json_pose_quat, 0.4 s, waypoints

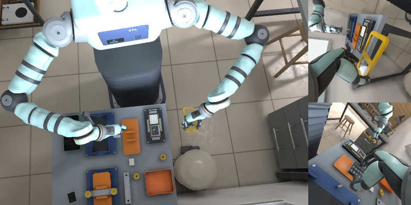R 429 -107 96, -7 2 -100, 8 100 1, 19, tips 14 18 91, 14 61 92, 5 37 53. L 474 216 74, 49 -4 -87, 8 100 0, 28, tips 12 -12 104, 12 -67 105, 5 -38 52. Camera 621 18 1179, -25 5 -97, 18 98 0
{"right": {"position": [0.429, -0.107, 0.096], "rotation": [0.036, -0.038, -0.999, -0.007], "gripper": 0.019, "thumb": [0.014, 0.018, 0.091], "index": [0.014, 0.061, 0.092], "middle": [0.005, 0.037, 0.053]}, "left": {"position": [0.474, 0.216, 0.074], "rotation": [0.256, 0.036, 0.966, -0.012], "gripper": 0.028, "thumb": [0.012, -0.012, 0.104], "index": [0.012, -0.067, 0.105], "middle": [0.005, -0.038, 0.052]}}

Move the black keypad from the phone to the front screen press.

{"right": {"position": [0.444, -0.185, 0.059], "rotation": [0.053, -0.038, -0.998, -0.007], "gripper": 0.004, "thumb": [0.014, 0.026, 0.088], "index": [0.015, 0.052, 0.088]}, "left": {"position": [0.473, 0.216, 0.074], "rotation": [0.258, 0.037, 0.965, -0.012], "gripper": 0.014, "thumb": [0.013, -0.035, 0.100], "index": [0.015, -0.044, 0.100]}}
